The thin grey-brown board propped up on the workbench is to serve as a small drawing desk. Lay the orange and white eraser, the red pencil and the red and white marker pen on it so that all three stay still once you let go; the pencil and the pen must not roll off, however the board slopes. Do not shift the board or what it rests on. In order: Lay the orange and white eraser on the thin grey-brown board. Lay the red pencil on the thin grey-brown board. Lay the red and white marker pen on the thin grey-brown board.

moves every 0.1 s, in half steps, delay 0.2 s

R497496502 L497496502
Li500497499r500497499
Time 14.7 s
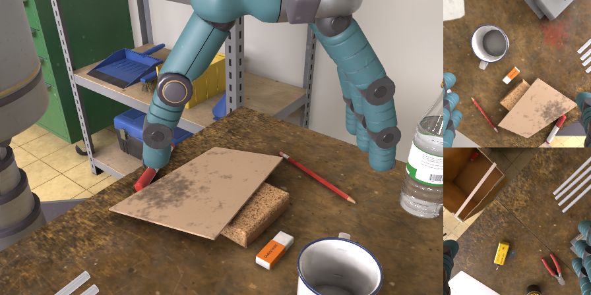C533 R384544270500600500600500508202t500381732i537616735m500616735r463616735e340391350 L513560349500600501400500492202t500620732i537383734m500383734r463383734e473377392

L498496501i500483493r500483493
Li500472487r500472487
Li500463478r500463478
hold
Li500480485r500480485
hold
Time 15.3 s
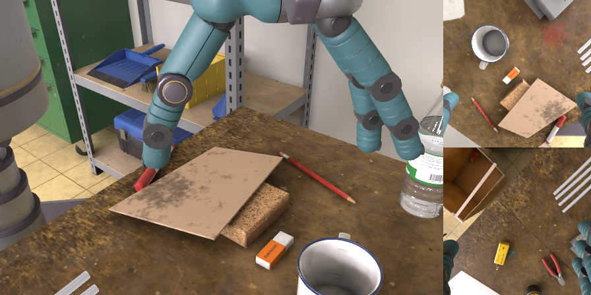C533 R384544270500600500600500508202t500381732i537616735m500616735r463616735e340391350 L513560349500600501400500492202t500620732i537346715m500383734r463346715e473377392

hold
Lt500499500i500499499m500501500r500499499
L498498504500498500500t500494500m500506500
L499500503500496500500t500488500m500512500
L499506503500492500500t500489500m500512500
L499510503499488498500t500490500m500511500
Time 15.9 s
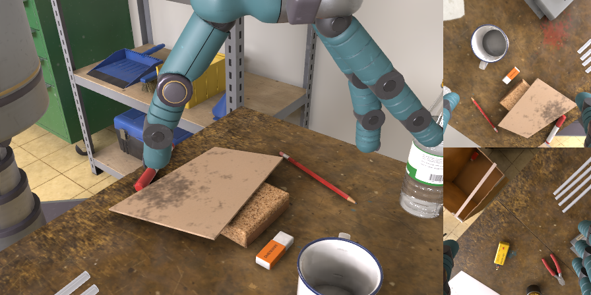C533 R384544270500600500600500508202t500381732i537616735m500616735r463616735e340391350 L513560349499600501400500491200t500616732i537338708m500387735r463338708e473378391

L501514504499484498500t500493500m500511500
L502514503500482500500t500494500m500511500
L503514505500482500500t500494499m500511499
L503516505499482498500t500493499m500511500
L502516506499482498500t500492499m500512500
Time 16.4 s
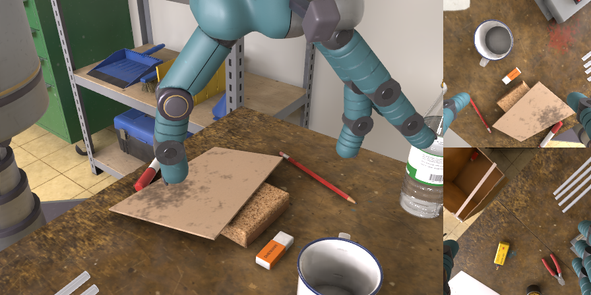C533 R384544270500600500600500508202t500381732i537616735m500616735r463616735e340391350 L514565349499600501402500478167t500602733i537338709m500407735r463338709e474381388

L501516504499482498500t500492500m500513500
L501518504500484500500t500491500m500512500
L502518503500484500500t500491500m500512500
L502516503499482498500t500491500m500512500
L502516503499482498500t500490500m500512500
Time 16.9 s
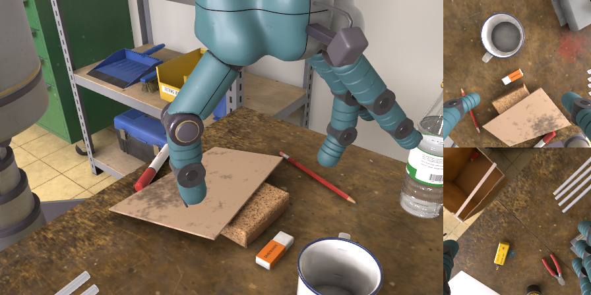C533 R384544270500600500600500508202t500381732i537616735m500616735r463616735e340391350 L515570351499600501407500462137t500591732i537338709m500425734r463338709e475385384

L501516504499482498500t500490500m500512500
L502516503499482498500t500489500m500512500
L502518503499482498500t500490500m500512500
L501518504499482498500t500490500m500505500
L501518504497484499500t500491500m500505500
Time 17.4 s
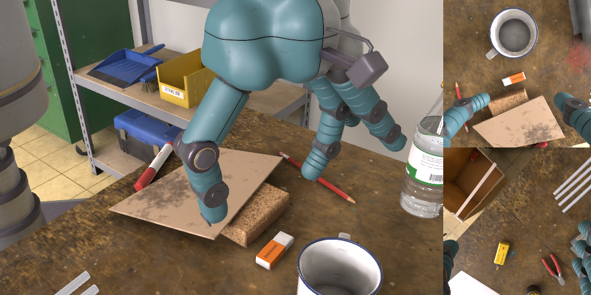C533 R384544270500600500600500508202t500381732i537616735m500616735r463616735e340391350 L516575351500600501415500448109t500578732i537338709m500441734r463338709e476388382

L502516503498484501500t500488500
L503516505500482500500t500488500
L502518506499482498500t500488500
L501518504499482498500t500499500m500502500
L501518504499482498500t500496499i500500499m500510498r500500499
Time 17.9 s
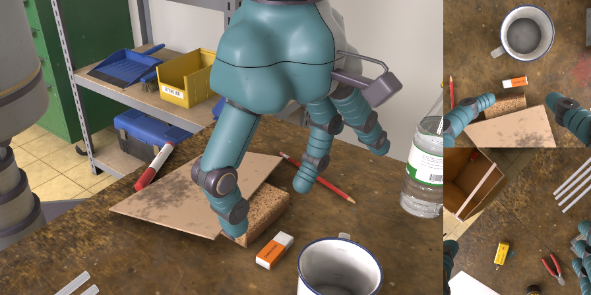C533 R384544270500600500600500508202t500381732i537616735m500616735r463616735e340391350 L517581351499600501425500434086t500563732i537338709m500449735r463338709e477393379

L502516503499484498500t500498500i500498498m500501500r500498498
L502512503500488500500t500495500i500497497m500498500r500497497
L501506502500492500500t500495500
L499502503499494498500i500494494r500494494
L497500502i500494494r500494494
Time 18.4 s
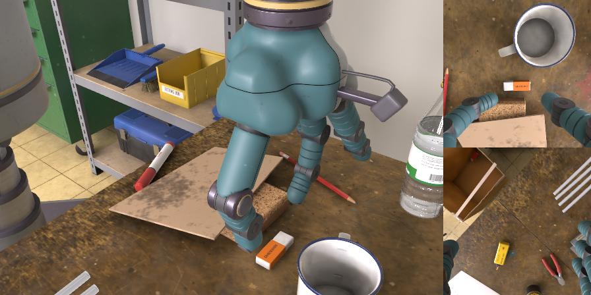C533 R384544270500600500600500508202t500381732i537616735m500616735r463616735e340391350 L518587352500600501436500423076t500556732i537341711m500452734r463341711e479398376

hold
L498496501
hold
hold
hold
L497494502
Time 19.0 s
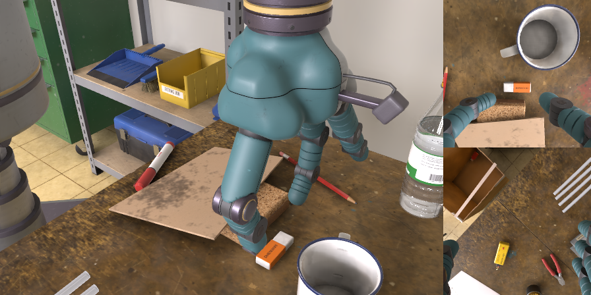C533 R384544270500600500600500508202t500381732i537616735m500616735r463616735e340391350 L518588352501600500438500422075t500553732i537341711m500450734r463341711e479398376

L495492503
hold
hold
hold
L499502503
L499510503
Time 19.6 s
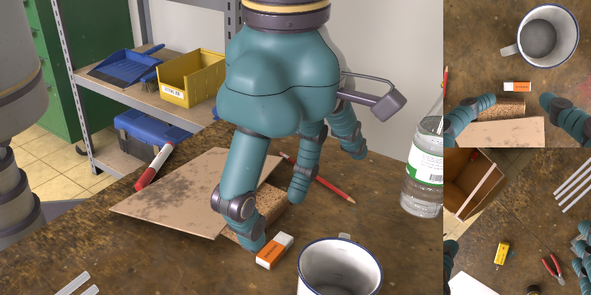C533 R384544270500600500600500508202t500381732i537616735m500616735r463616735e340391350 L518587352501600500438500422075t500553732i537341711m500450734r463341711e478397376

L498522504
L498530504
L499536503498502501500
L498538501
L499532503
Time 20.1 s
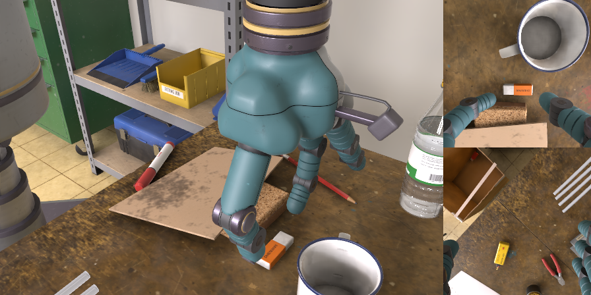C533 R384544270500600500600500508202t500381732i537616735m500616735r463616735e340391350 L518594353500600500437500422075t500553732i537341711m500450734r463341711e482403374

L497522502
L497510502
L499502503
hold
L498498501500500500500m500499501
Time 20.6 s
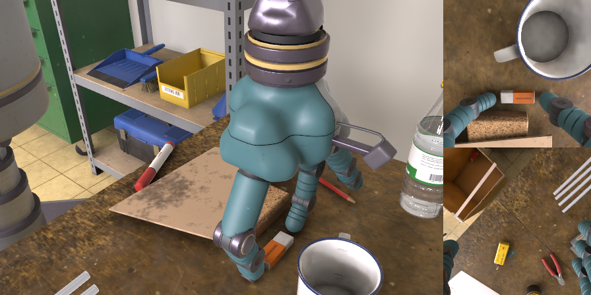C533 R384544270500600500600500508202t500381732i537616735m500616735r463616735e340391350 L518600353500600500437500423075t500553732i537341711m500450734r463341711e484408373

L498498501
hold
Lt500498500i500495496m500502500r500495496
Lt500495500m500504500
L499496503
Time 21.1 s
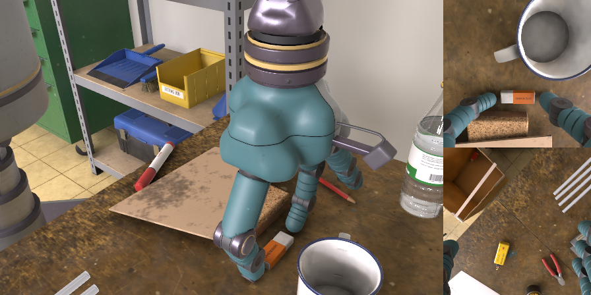C533 R384544270500600500600500508202t500381732i537616735m500616735r463616735e340391350 L518600353500600500437500422074t500553732i537340711m500451734r463340711e484408373

Lt500495500m500505500
Lt500495500m500504500
Lt500495500m500504500
Lt500495500m500504500
Lt500495500m500504500
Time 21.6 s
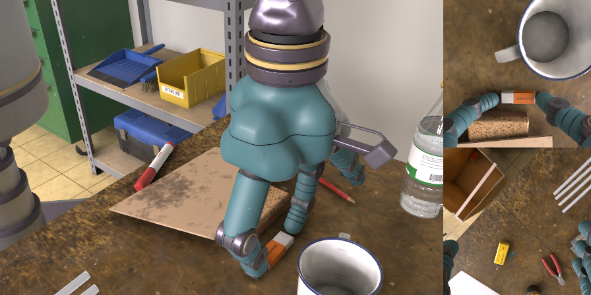C533 R384544270500600500600500508202t500381732i537616735m500616735r463616735e340391350 L518600353500600500437500423062t500547732i537336707m500456734r463336707e484408373

Lt500495500m500504500
Lt500499500m500501500
Lt500498499i500504503m500505499r500504503
L497494502i500508507r500508507
L497490502t500496499i500510508m500506499r500510508
L498478501i500510508r500510508
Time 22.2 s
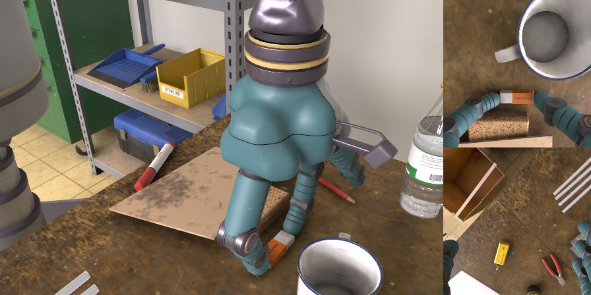C533 R384544270500600500600500508202t500381732i537616735m500616735r463616735e340391350 L518600353500600500437500423057t500544732i537340710m500458734r463340710e484408373

L498466501i500510508r500510508
L498456501i500510507r500510507
L498454501i500507505r500507505
L497460499i500503502r500503502
L497474502i500503501r500503501
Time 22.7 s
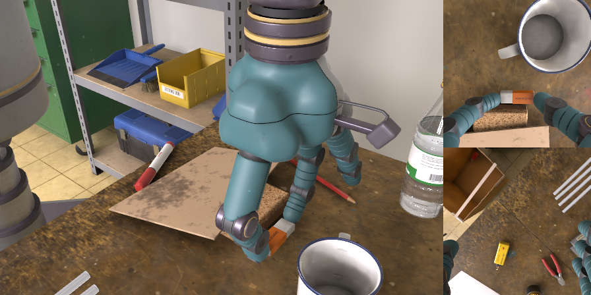C533 R384544270499600500600501508202t500381732i537616735m500616735r463616735e340391350 L518592352500600499437500423056t500543732i537355722m500459734r463355722e482401376

L498486501
hold
Li500504502r500504502
hold
L496494505
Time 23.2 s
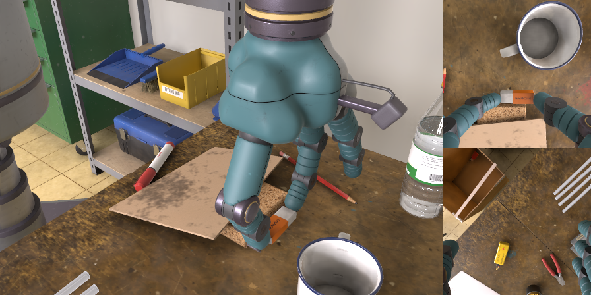C533 R384544270500600500600500508202t500381732i537616735m500616735r463616735e340391350 L518589352500600500437500423056t500543732i537359723m500459734r463359723e480399376

L496490515499500498500
L493486529498500497500
L488480554497500495500
L482476577494500495500
L478474599493500493500
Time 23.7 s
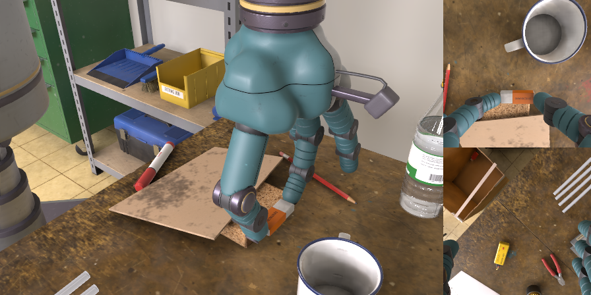C533 R384544270500600500600500508202t500381732i537616735m500616735r463616735e340391350 L517587358502600499437500423056t500543732i537362725m500459734r463362725e481395380

L477480612492498491500
L477492608493498493500
L480506596494498495500
L487520567496500498500
L492530542497500499500
